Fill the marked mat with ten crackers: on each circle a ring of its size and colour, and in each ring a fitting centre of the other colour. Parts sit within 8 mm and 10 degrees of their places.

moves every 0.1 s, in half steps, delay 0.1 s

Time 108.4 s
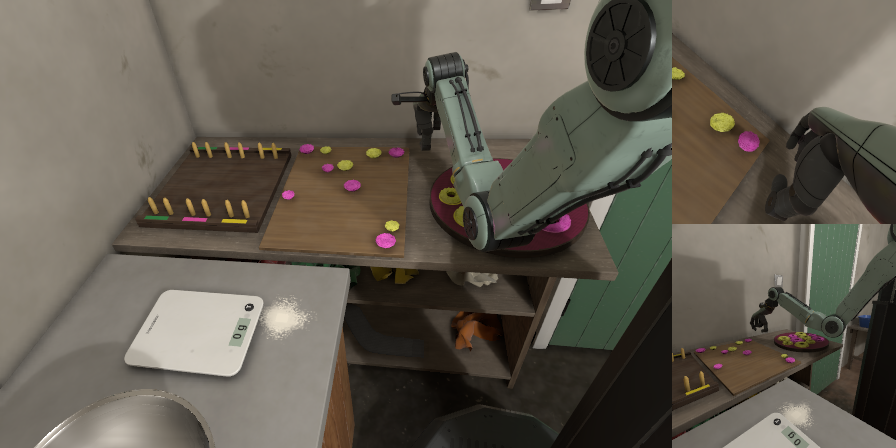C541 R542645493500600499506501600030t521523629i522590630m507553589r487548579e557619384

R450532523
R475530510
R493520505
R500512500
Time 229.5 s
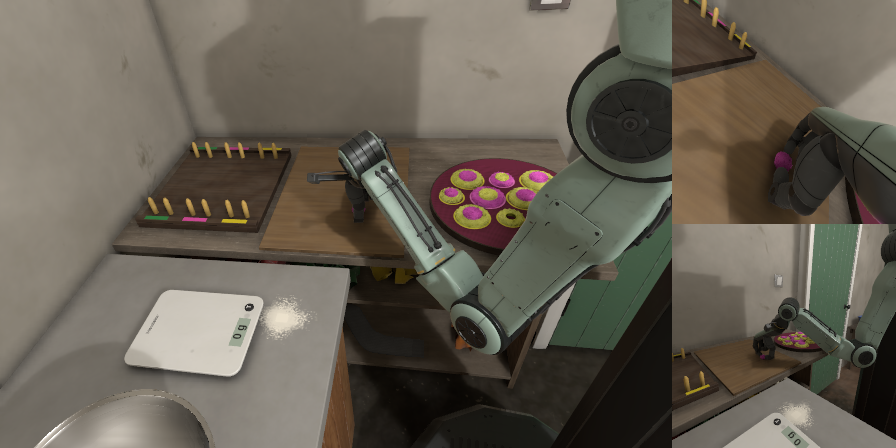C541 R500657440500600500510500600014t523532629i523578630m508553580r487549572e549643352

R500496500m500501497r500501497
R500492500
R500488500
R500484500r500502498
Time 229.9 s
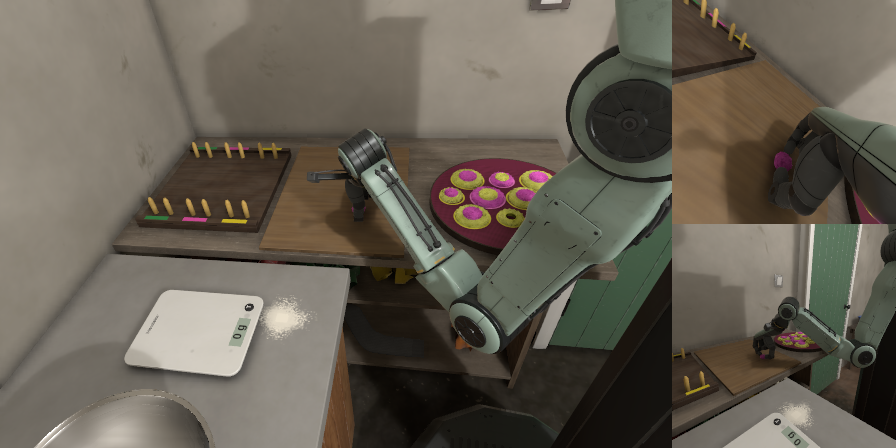C541 R500656440500600500510500599014t523533629i523578630m508554576r486550569e549642352

R506474498500498500500
R515462497499496498500
R537460493499492498500
R565464488500490500500
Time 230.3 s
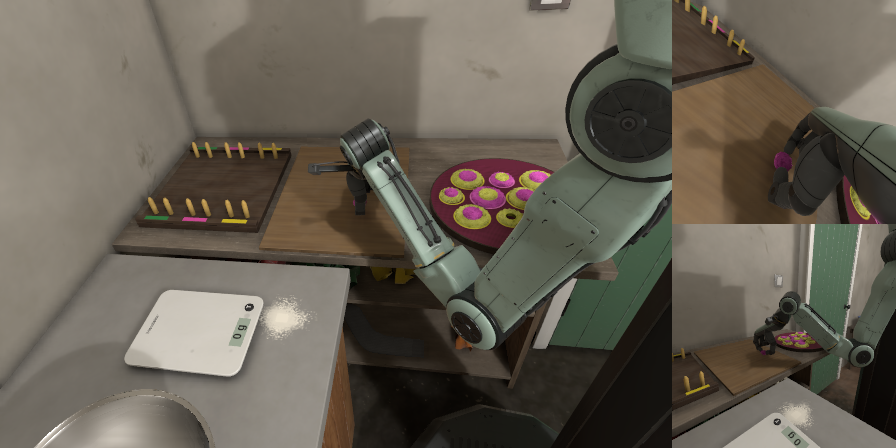C541 R502650440500600500508500600014t523533629i523578630m508554576r486552567e548642354

R586474486500488500500
R596486484500488500500
R597494485500488500500
R597498485499488498500
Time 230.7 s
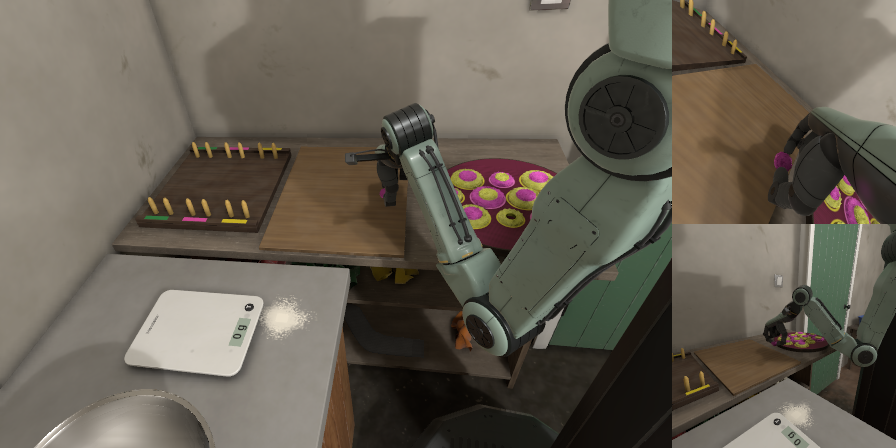C541 R520644437500600500499500600014t523533629i523578630m508554576r486552567e555644350

R596500484499488498500
R594500485500488500500
R592500484500490500500
R586502483500490497500
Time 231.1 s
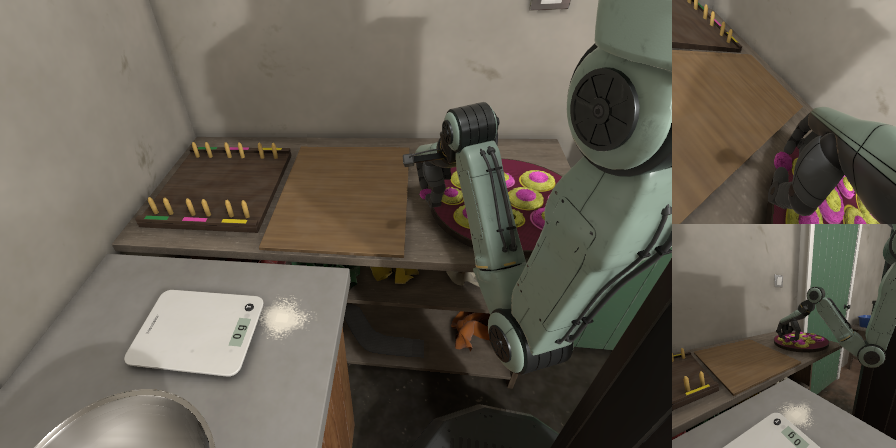C541 R541644433499600500489500599014t523533629i523578630m508554576r486552567e563645342

R583502483500490497500
R583502483499490498500
R583500483499490498500
R583504478499490498500
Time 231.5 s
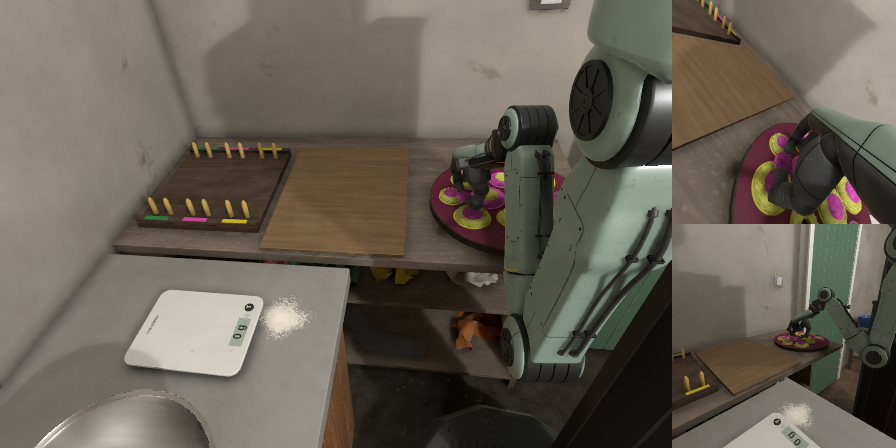C541 R560644429499600500481499598014t523533629i523578630m508554576r486552567e565645338

R583510476499490498500
R573516478499492498500
R553522482499494498500
R531522488499496498500
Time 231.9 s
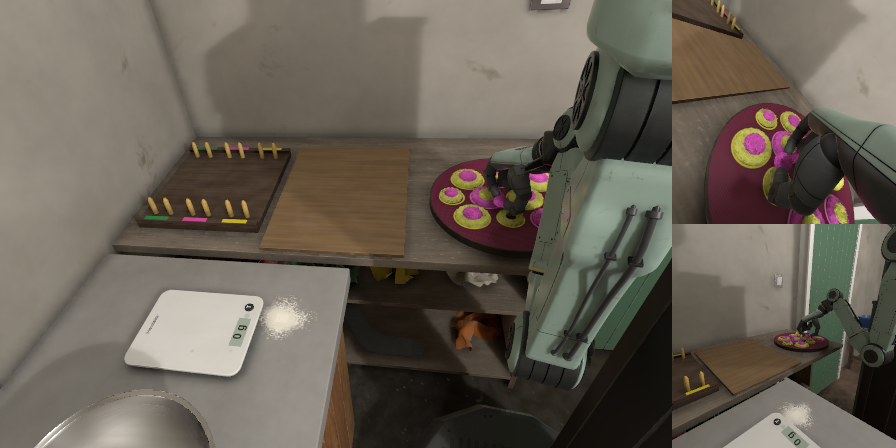C541 R578646424499600501474499596014t523533629i523578630m508554576r486552567e566645337

R514518495499498498500
R504510499499498498500
R502504499
R500500500
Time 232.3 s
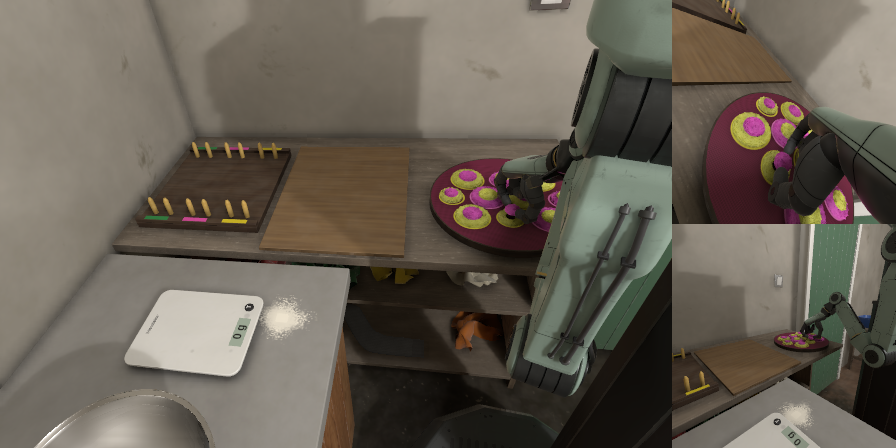C541 R582650423500600500471500596014t523533629i523578630m508554576r486552567e565645335

hold
hold
hold
R500508500
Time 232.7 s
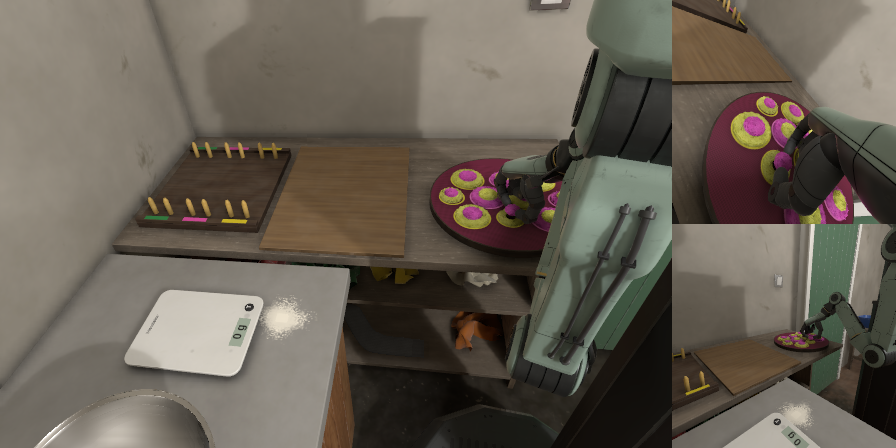C541 R582650423500600500471500596014t523533629i523578630m508554576r486552567e565645335

R500514500
R500514500
R500510500
R500508500
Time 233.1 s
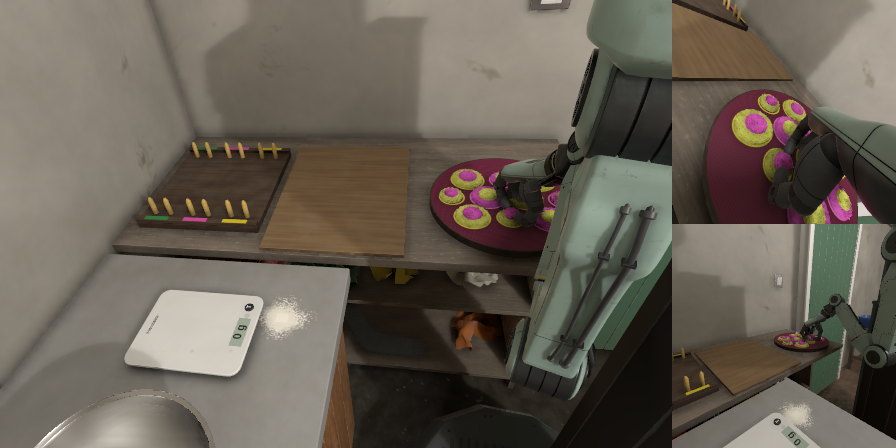C541 R582652423500600500471500596014t523533629i523578630m508554576r486552567e565645333

hold
hold
Ri501497500
Rt500501500i500499500
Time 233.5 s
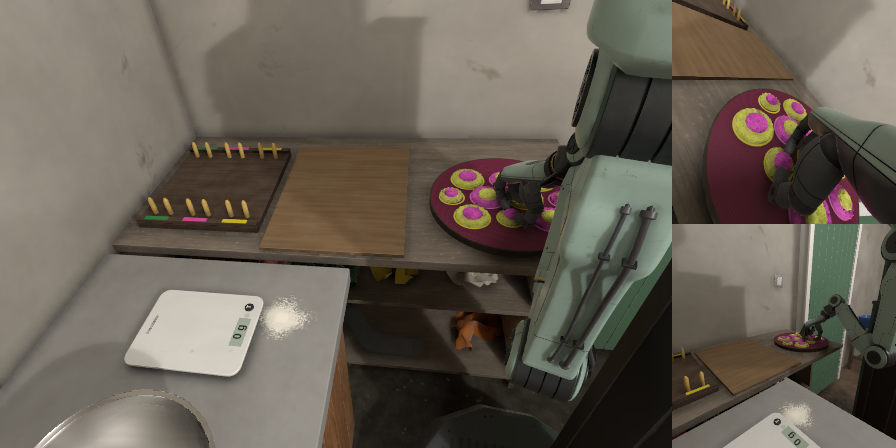C541 R582653423500600500471500596014t523533629i523578630m508554576r486552567e564645333

R500502500t500499500i500500499
Ri500500499
Rt500498500i500501500
Rt500498500i500501500
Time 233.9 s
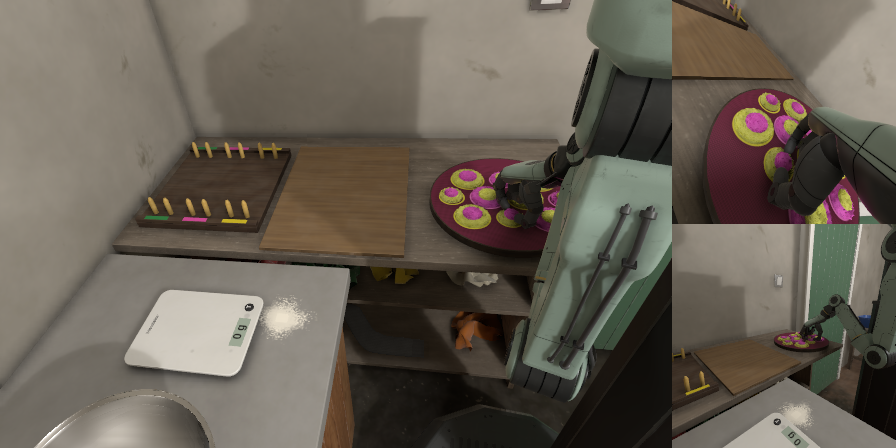C541 R583653423500600500471500596016t523532629i523579630m508554576r486552567e564645333

Rt500496501i499503500
Rt500495500i499505499
Rt500497500i499504500m500499503r500499502
Rt500500499m500499507r500497507
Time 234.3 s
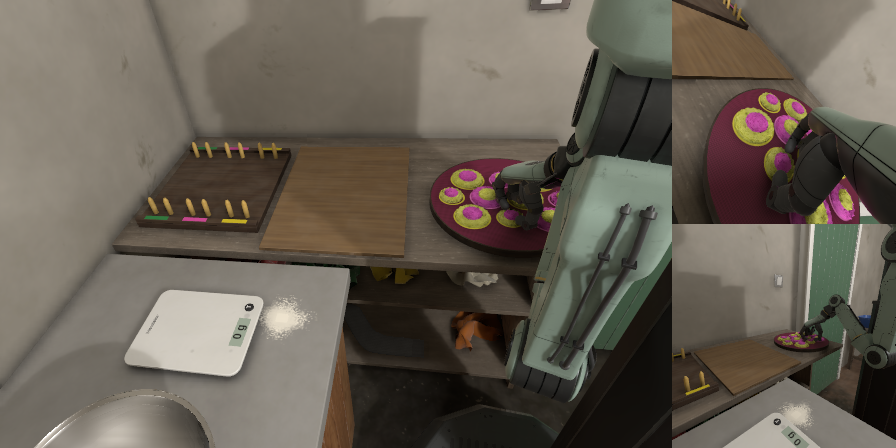C541 R582653423500600500471500596022t523527629i523583630m508554576r486552567e564645333

R500498500i500501500m500500507r500497509
R500490500m500500507r500498508
R500478500m500500506r500499506
R500468500m500499505
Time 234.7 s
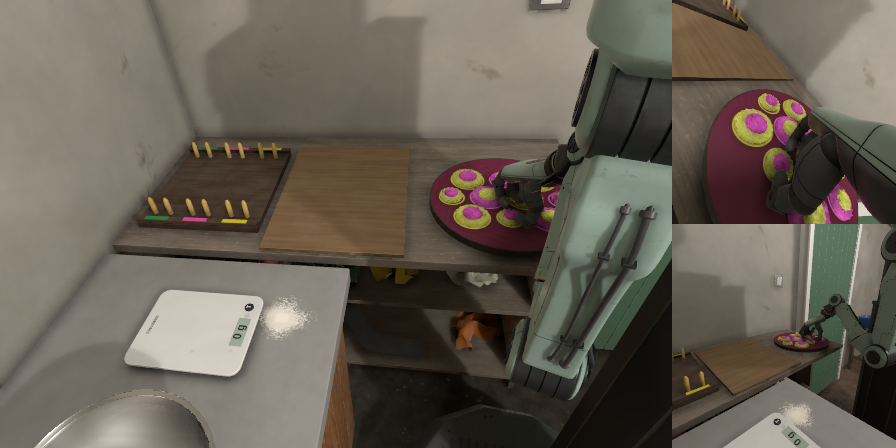C541 R582652423500600500471500596022t523528628i523585630m508553585r487549577e565645333

R500464500r500500502
R500476500m500500502
hold
hold
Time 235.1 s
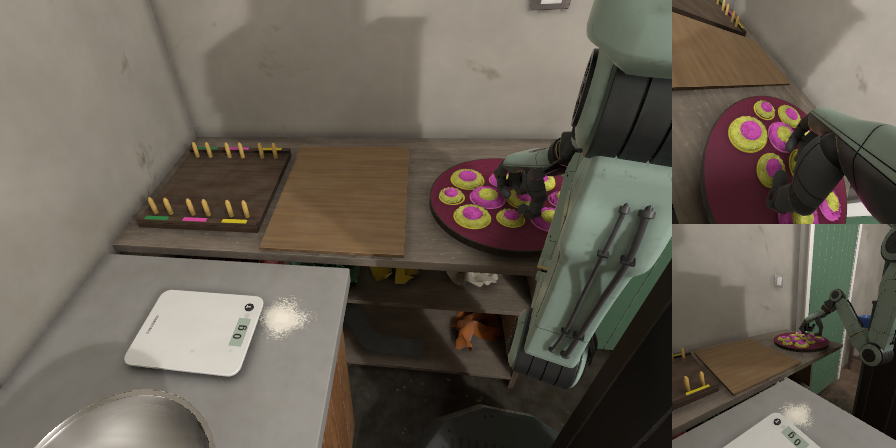C541 R582646423500600500471500596022t523528628i523585630m508552589r487548579e567645338

hold
R500496500
R500484500e500484500
R500468500e499466498
R500456500e501458502
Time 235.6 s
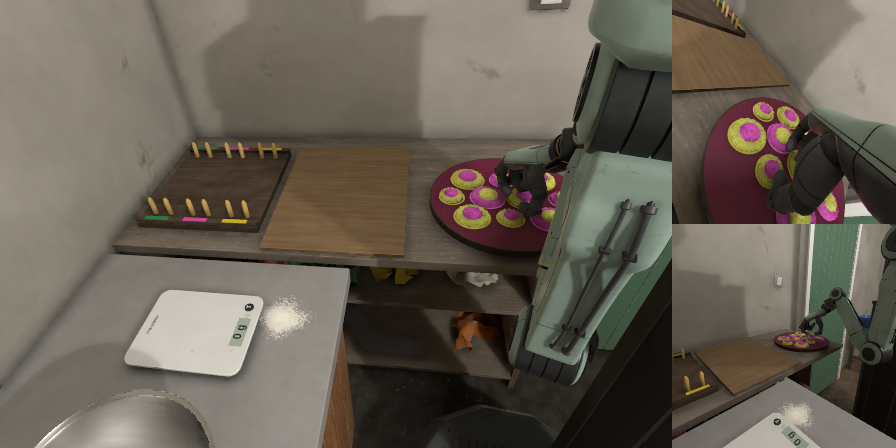C541 R582643423500600500471500596022t523528628i523585630m508553589r487548579e567644338

R500448500e504458509
R500450500e503458508
R500458500e500460500
R500462500e499460498
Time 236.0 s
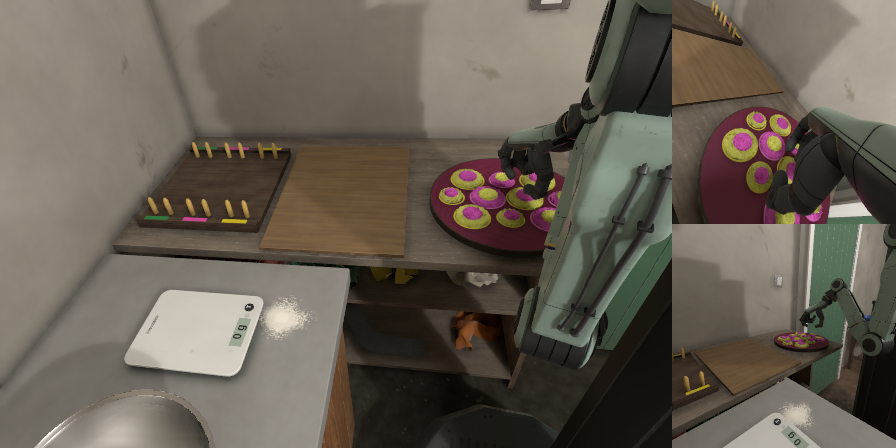C541 R582632423500600500471500596022t523528628i523585630m508553589r487548579e568635339

R500462500e499460498
R500464500e498460497
R500474500e495460489
R500488500
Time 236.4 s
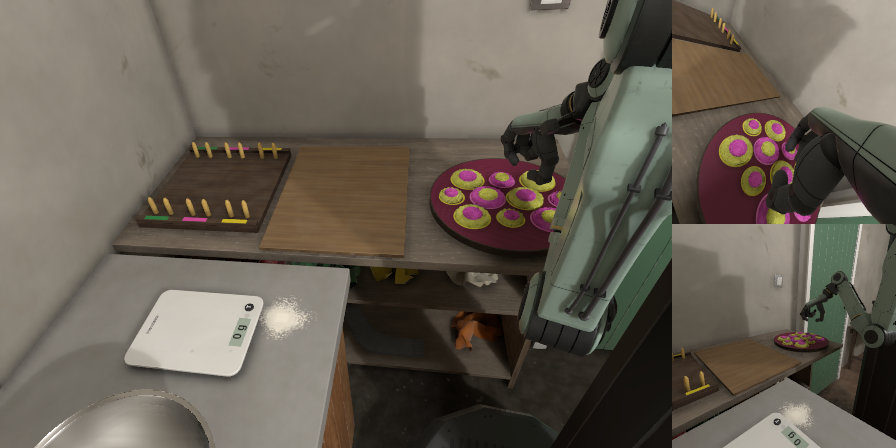C541 R582624423500600500471500596022t523528628i523585630m508553589r487548579e568626339

hold
hold
R500498500
hold
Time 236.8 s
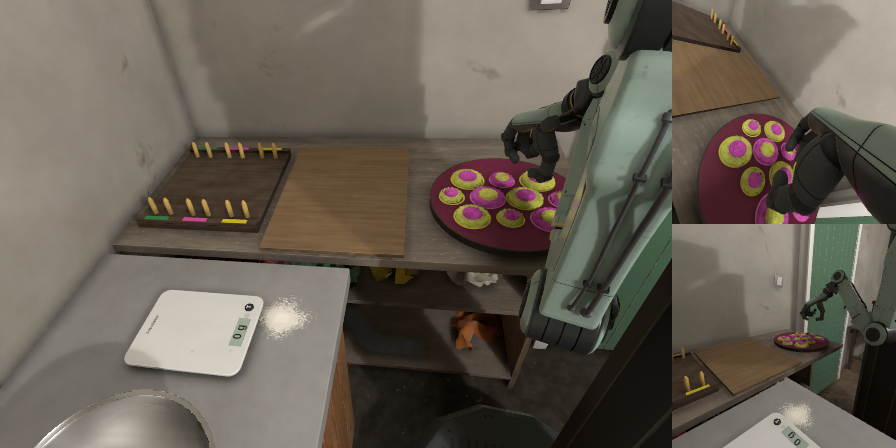C541 R582623423500600500471500596022t523528628i523585630m508553589r487548579e567623338

hold
hold
hold
hold
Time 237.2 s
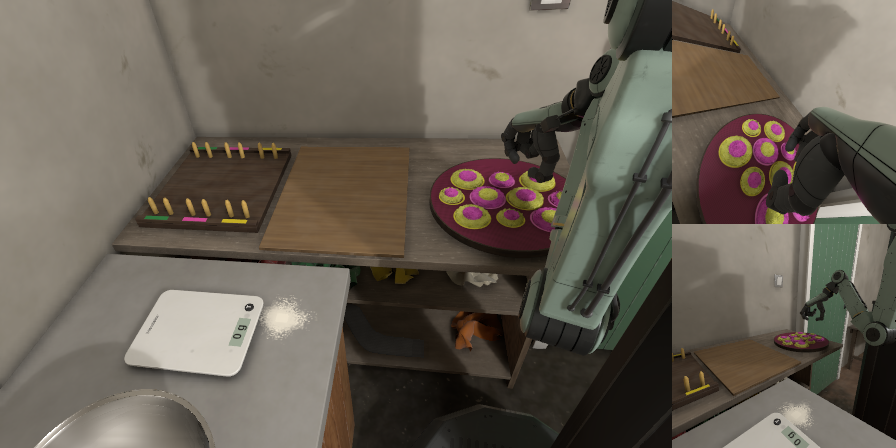C541 R582623423500600500471500596022t523528628i523585630m508553589r487548579e567623338

hold
hold
hold
hold
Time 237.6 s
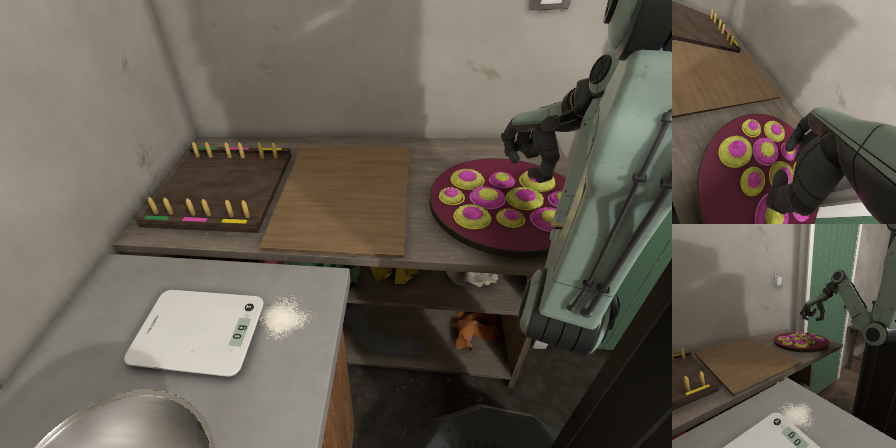C541 R582623423500600500471500596022t523528628i523585630m508553589r487548579e567623338

done
